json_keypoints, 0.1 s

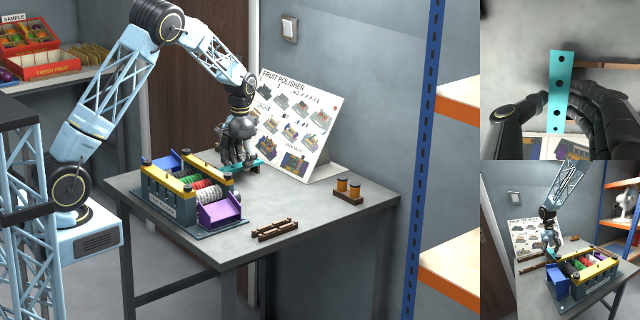R 732 72 46, -1 0 -100, 4 100 0, 31, tips 0 -32 175, 30 25 177, 0 23 178, -30 22 178. Base. Camera -761 -1801 1104, 57 72 -40, 78 -62 0
{"arm": {"points": [733.1, 72.0, 166.1, 731.2, 46.1, 46.2, 733.3, 97.3, 46.1], "thumb": [0.0, -31.5, 175.4], "index": [30.3, 24.5, 177.3], "middle": [0.0, 23.1, 178.0], "ring": [-30.3, 22.0, 178.2]}, "base": [0.0, 0.0, 0.000]}

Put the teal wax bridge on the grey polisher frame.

{"arm": {"points": [733.2, 72.1, 191.0, 731.7, 53.4, 71.1, 733.2, 90.2, 71.0], "thumb": [0.0, -20.7, 172.2], "index": [30.3, 20.9, 176.2], "middle": [0.0, 16.6, 175.8], "ring": [-30.3, 15.1, 176.3]}, "base": [-0.1, 0.0, 0.000]}
